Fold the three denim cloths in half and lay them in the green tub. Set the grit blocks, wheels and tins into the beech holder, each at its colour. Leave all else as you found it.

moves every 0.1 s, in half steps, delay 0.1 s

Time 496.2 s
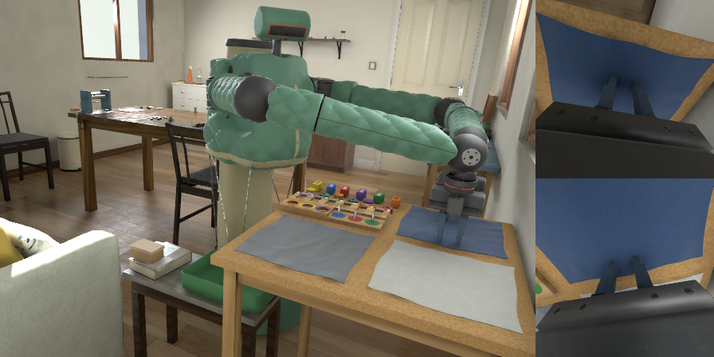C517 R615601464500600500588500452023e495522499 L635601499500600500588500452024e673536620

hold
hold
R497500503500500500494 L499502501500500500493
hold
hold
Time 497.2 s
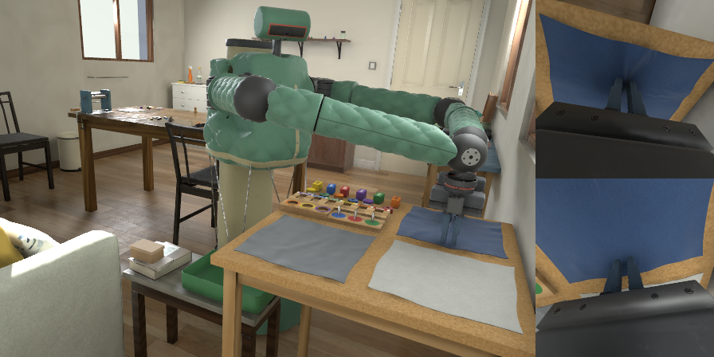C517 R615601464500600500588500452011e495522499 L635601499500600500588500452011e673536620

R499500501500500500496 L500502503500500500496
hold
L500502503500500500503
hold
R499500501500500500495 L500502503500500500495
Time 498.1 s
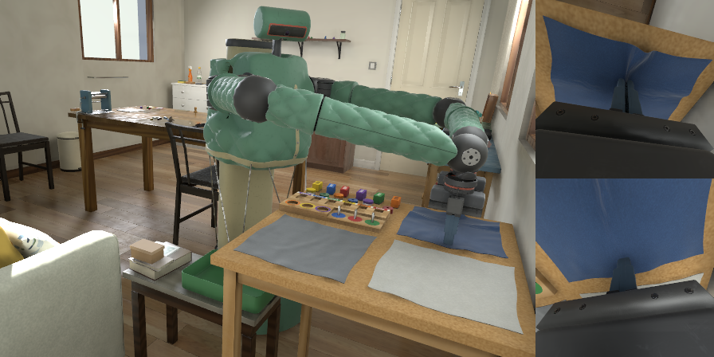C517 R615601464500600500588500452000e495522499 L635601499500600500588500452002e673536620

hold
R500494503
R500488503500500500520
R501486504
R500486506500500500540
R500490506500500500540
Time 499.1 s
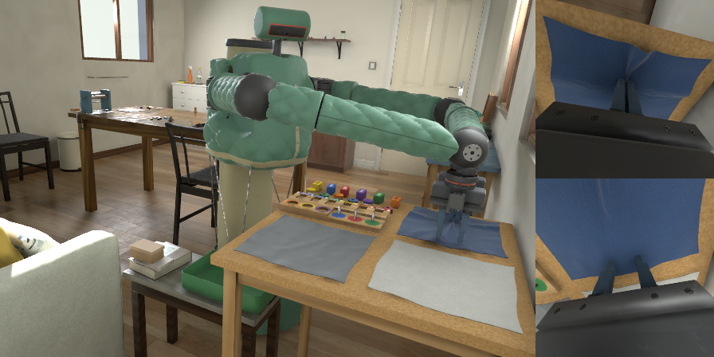C517 R616598465500600500588500452047e495521499 L635601499500600500588500452002e673536620

R499498501500500500526
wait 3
R499498501
R499502501
R500504503
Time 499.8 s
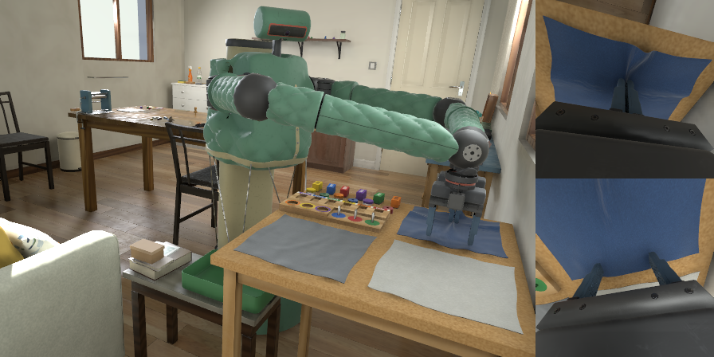C517 R616598465499600500588500452080e495521499 L635601499500600500588500452002e673536620

R500506503
R500506503
R499504501
R499502501
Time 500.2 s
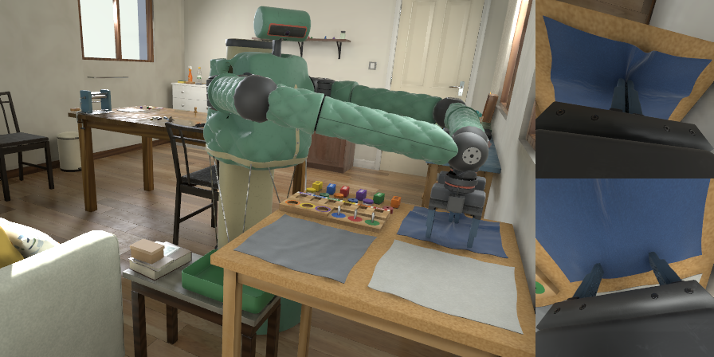C517 R616600465499600500588501452080e495522499 L635601499500600500588500452002e673536620

R499502501
hold
hold
R499502501500500500494
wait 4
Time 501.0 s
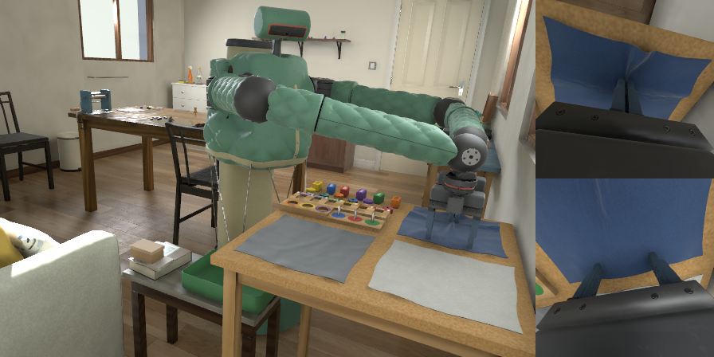C517 R616601465500600500588500452080e495523499 L635601499500600500588500452002e673536620

hold
R499502501500500500490
hold
R499502501500500500505
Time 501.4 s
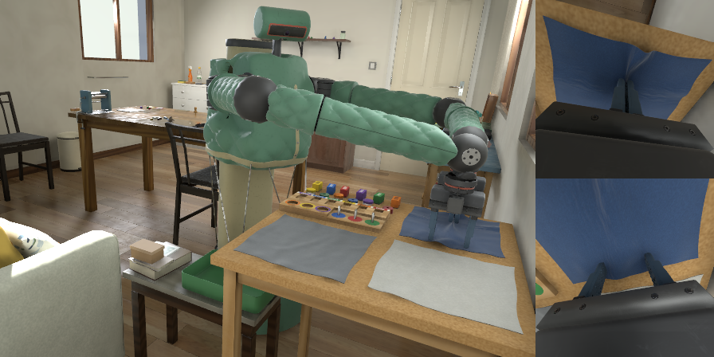C517 R616601465500600500588500452067e495523499 L635601499500600500588500452002e673536620

hold
hold
hold
R499502501500500500496
hold
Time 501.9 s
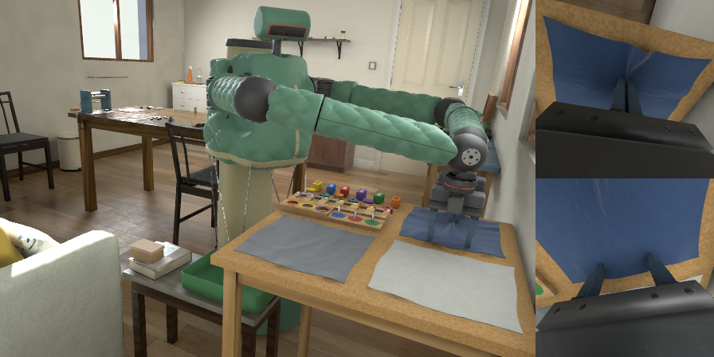C517 R616601465500600500588500452071e495523499 L635601499500600500588500452002e673536620

hold
hold
hold
hold
R499502501500500500495
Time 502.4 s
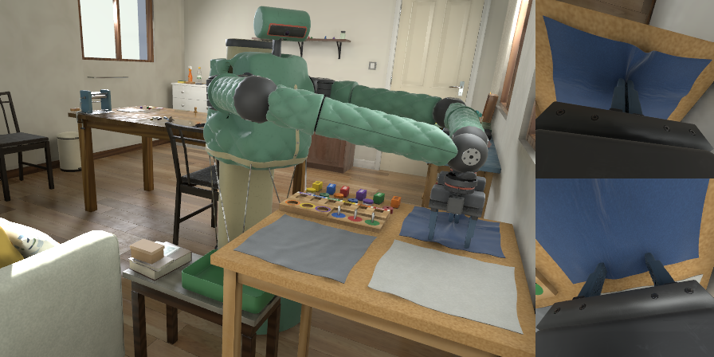C517 R616601465500600500588500452068e495523499 L635601499500600500588500452002e673536620

hold
hold
hold
R499502501500500500495
hold
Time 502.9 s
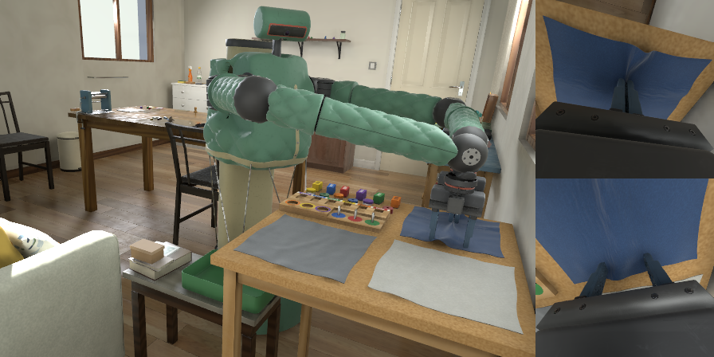C517 R616601465500600500588500452060e495523499 L635601499500600500588500452002e673536620

hold
hold
R499502501500500500495
hold
hold
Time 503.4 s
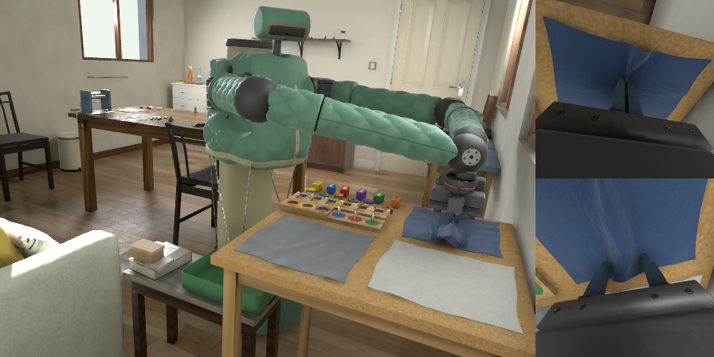C517 R616601465500600500588500452056e495523499 L635601499500600500588500452002e673536620

hold
R497502503500500500495
hold
hold
hold
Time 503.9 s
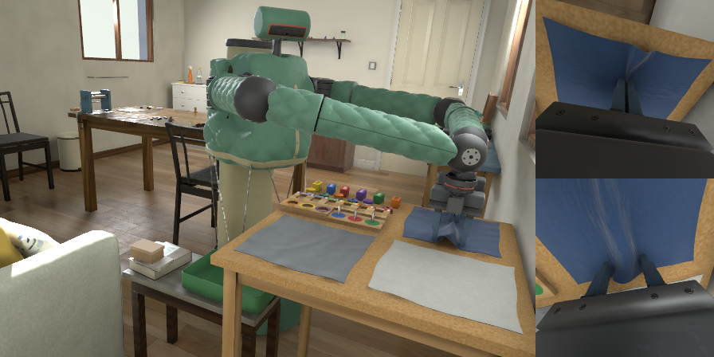C517 R616601465500600500588500452051e495523499 L635601499500600500588500452002e673536620

R499502501500500500496
hold
hold
hold
R500502503500500500495
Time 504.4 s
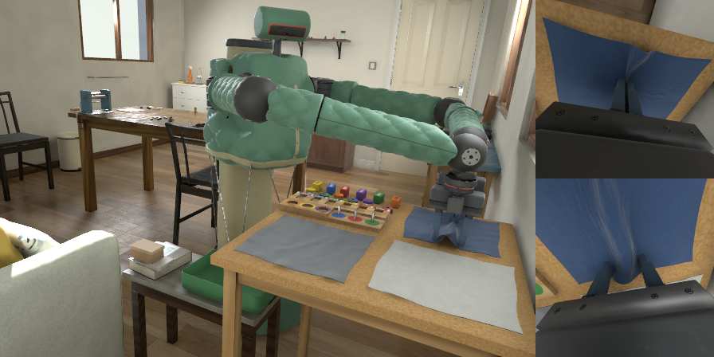C517 R616601465500600500588500453048e495523499 L635601499500600500588500452002e673536620

hold
hold
hold
R499502501500500500495
hold
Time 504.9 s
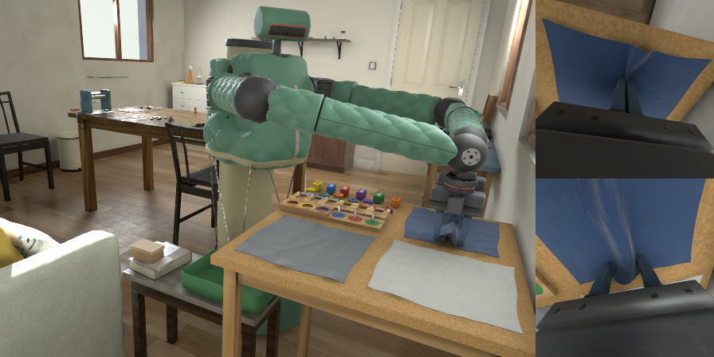C517 R616601465500600500588500452040e495523499 L635601499500600500588500452002e673536620

hold
hold
R499502501500502500495
hold
R499502501500500500500
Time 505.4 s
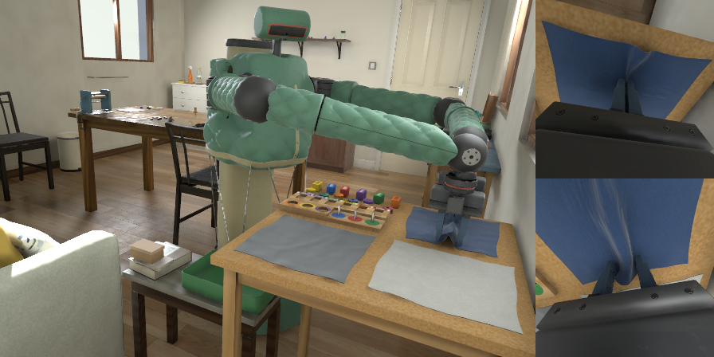C517 R616601465500600500588500452036e495523499 L635601499500600500588500452002e673536620

hold
R499502501500500500495
hold
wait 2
R497502503500500500495
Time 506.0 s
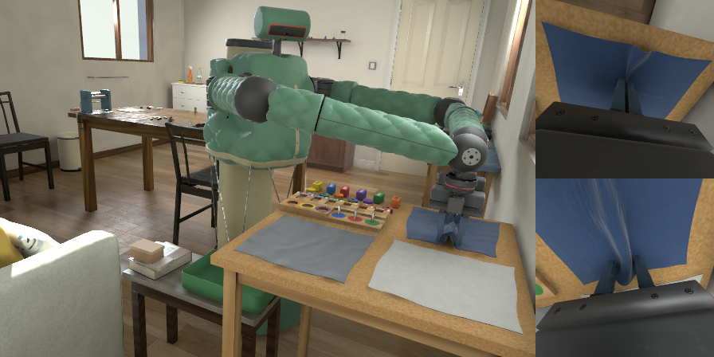C517 R616601465500600500588500452032e495523499 L635601499500600500588500452002e673536620

hold
hold
hold
R500502503500500500496
